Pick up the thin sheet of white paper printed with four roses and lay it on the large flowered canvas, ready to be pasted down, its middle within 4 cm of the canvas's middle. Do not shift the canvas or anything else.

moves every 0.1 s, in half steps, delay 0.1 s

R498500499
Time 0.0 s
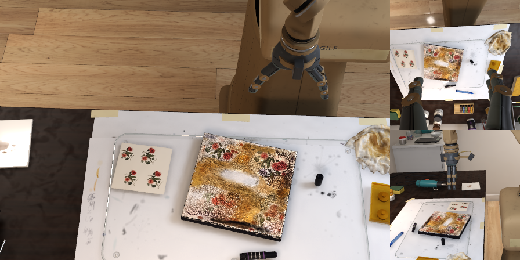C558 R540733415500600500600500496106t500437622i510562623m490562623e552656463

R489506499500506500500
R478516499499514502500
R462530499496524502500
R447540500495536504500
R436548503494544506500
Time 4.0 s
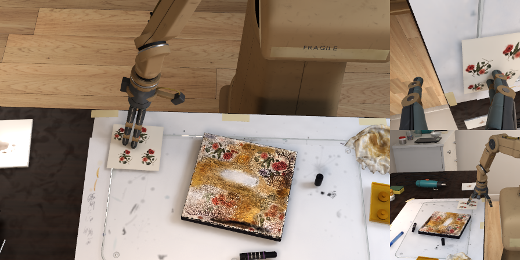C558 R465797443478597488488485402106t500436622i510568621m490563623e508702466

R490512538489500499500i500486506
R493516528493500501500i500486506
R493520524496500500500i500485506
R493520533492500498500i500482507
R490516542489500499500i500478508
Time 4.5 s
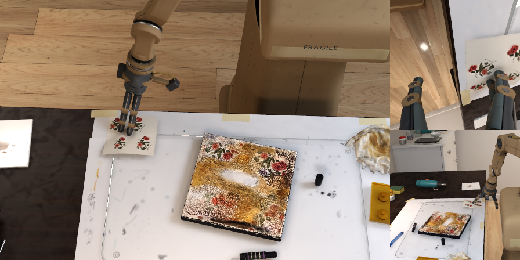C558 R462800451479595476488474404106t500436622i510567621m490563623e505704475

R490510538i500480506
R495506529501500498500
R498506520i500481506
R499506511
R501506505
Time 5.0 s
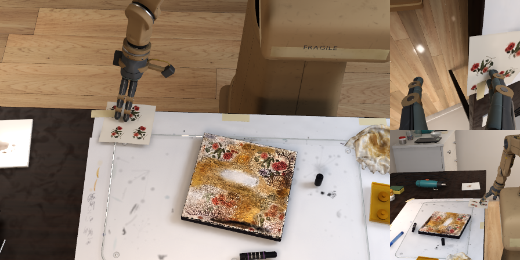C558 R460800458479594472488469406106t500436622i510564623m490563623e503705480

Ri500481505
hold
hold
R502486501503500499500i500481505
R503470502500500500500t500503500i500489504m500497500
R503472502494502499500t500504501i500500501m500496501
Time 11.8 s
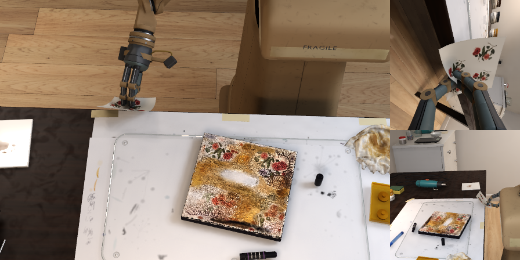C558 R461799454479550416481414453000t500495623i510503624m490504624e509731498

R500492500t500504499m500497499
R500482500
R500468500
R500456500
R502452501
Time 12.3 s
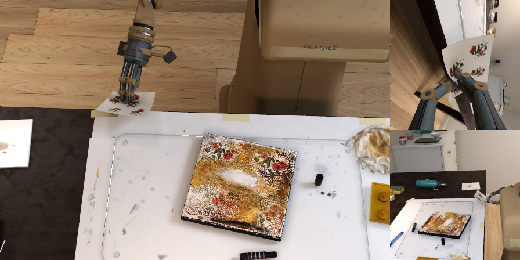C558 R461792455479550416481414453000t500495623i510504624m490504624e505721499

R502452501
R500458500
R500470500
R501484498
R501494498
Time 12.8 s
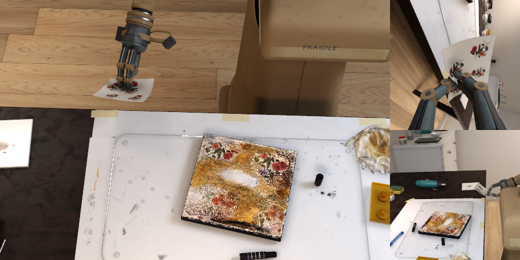C558 R461782455479550416481414453000t500495623i510504624m490504624e503710499

hold
hold
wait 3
R499502497
hold
hold
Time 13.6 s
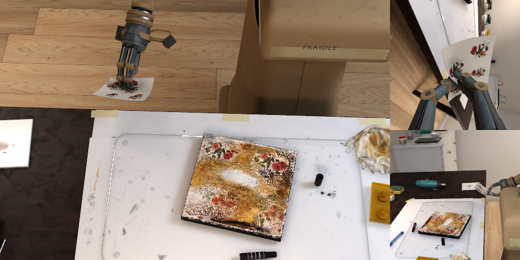C558 R461782455479550416481414453000t500495623i510504624m490504624e503710499

hold
R512498486502492501500
R525496473503482502500
R537496459506474501500
R547496451506468501500
R550496448506464501500
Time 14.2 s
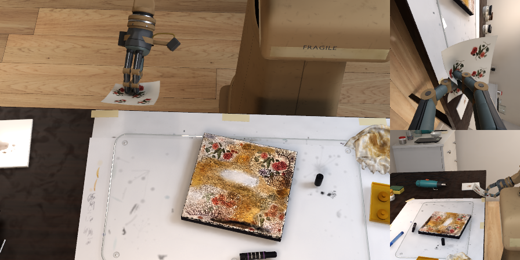C558 R467782449491553415489415448000t500495623i510504624m490504624e502707494

R550496448508464502500
R550494448508464502500
R551494446506464501500
R550494445506464501500
R550494445506464501500
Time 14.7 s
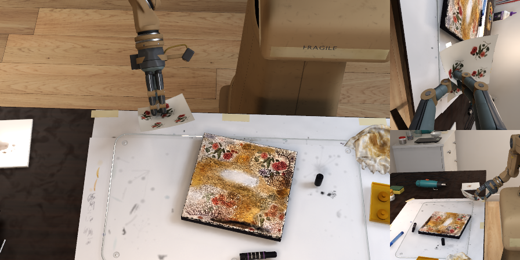C558 R482780434518559421510419442000t500495623i510504624m490504624e503704482

R550496448506464501500
R550496448507464504500
R550496445508466502500
R550496445506466501500
R552504445508466502500
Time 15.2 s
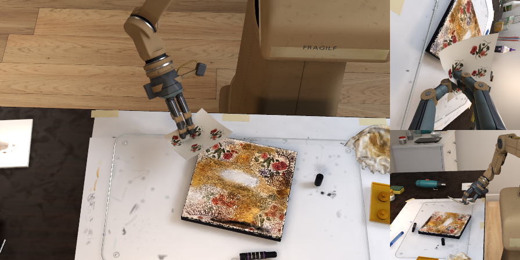C558 R496779420541565436531424443000t500495623i510504624m490504624e507705469

R555514444507468504500
R546524452507476504500
R534530464507486504500
R523526476504492505500
R514520483502496504500
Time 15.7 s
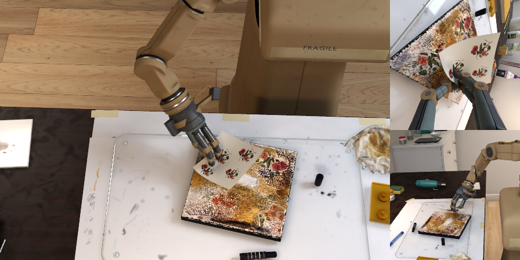C558 R508785408552570451546429447000t500495623i510504624m490504624e513712459

R510514487501498503500
R508512491502498501500
hold
hold
hold
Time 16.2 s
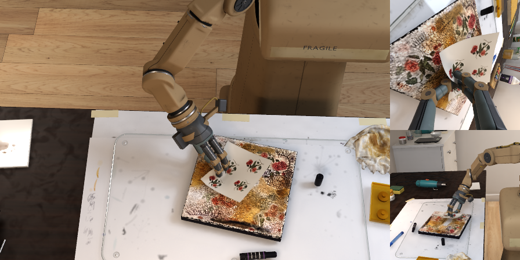C558 R510788406552572454548431446000t500495623i510504624m490504624e515715458

hold
R501500498
Ri500497499
R502498497t500500499i500499499m500499499
R503494495i500500499m500500499
R505494496t500493499i500507499m500506499
R505494496t500498499i500502500m500502499
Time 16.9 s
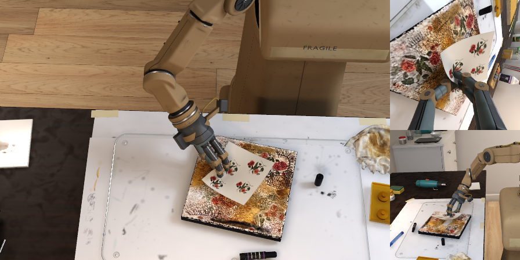C558 R511787405552572454548431446000t500494622i510505623m490505624e515714457

R503494495t500494499i500507500m500507499
R502496497t500490500i500510500m500510500
R495498504i500510500
R487500511
R478500518m500503500
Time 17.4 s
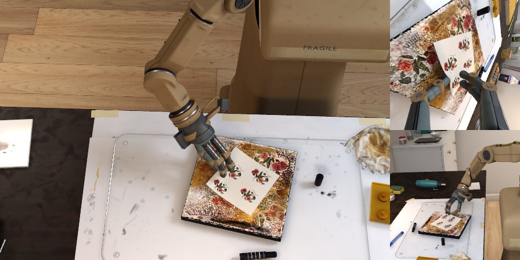C558 R510786405552572454548431447019t500482622i510516623m490516623e515713458

R476500521
R475500523
R475496520t500498500i500502500m500502500
R476490518
R478484518t500497500i500503500m500504500
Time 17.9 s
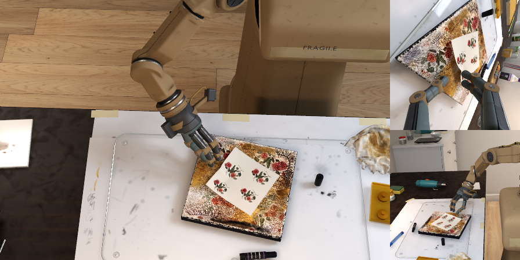C558 R504785411552572454548431447023t500480622i510518623m490518623e512716462

R482478515t500497500i500503500
R486474513t500497500i500503500m500503500
R488470509t500496500i500504500m500504500
R491470508
R491470508t500496500i500505500m500505500
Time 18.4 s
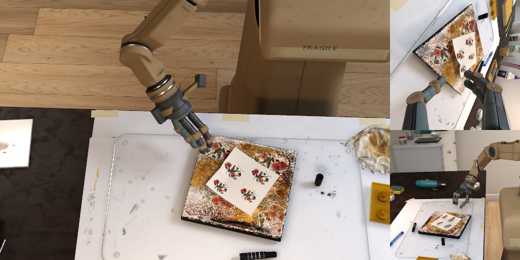C558 R499778415552572453548431446033t500476622i510523623m490523623e510709464

R490468510i500503500m500503500
R490468510t500495500i500505500m500505500
R489470507t500497500i500503500m500503500
R492474507t500495500i500505500m500505500
R494480506t500497500i500503500m500503500
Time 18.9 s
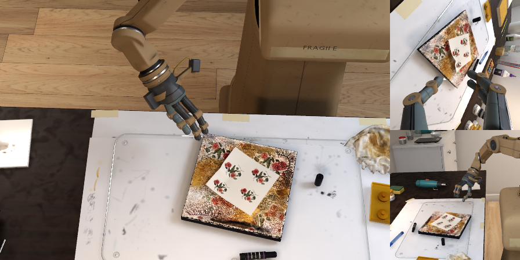C558 R497769418552572454548431446044t500470622i510529623m490529623e509703465

R496488502t500497500i500503500m500503500
R497494501
R498496499
hold
hold
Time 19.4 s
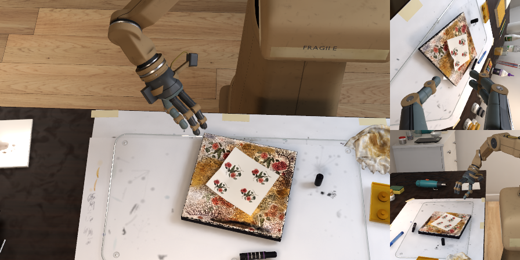C558 R496767418552572454548431446049t500468622i510531623m490531623e509702466

hold
hold
hold
hold
hold
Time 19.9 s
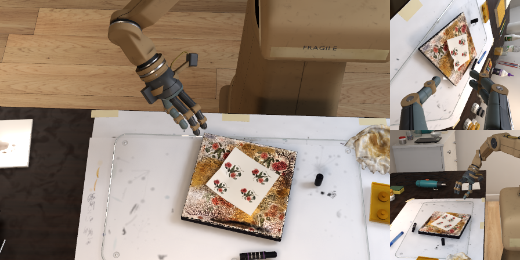C558 R496767418552572454548431447049t500468622i510531623m490531623e509702466

hold
hold
hold
hold
hold
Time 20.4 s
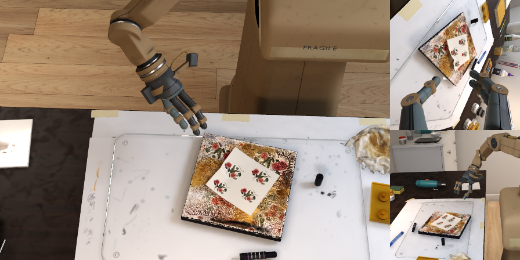C558 R496767418552572454548431446049t500468622i510531623m490531623e509702466

done
